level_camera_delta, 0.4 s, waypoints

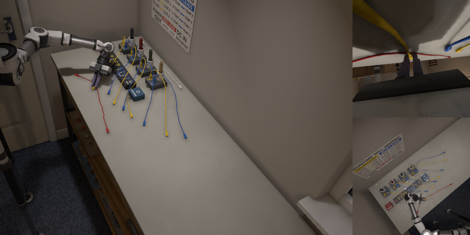R -332 1179 1434, -24 64 -73, 95 -1 -32, 10. Base. Camera 2047, 7 69 72, 99 -10 0

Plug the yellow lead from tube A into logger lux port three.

R498487501501501501490 B500500500
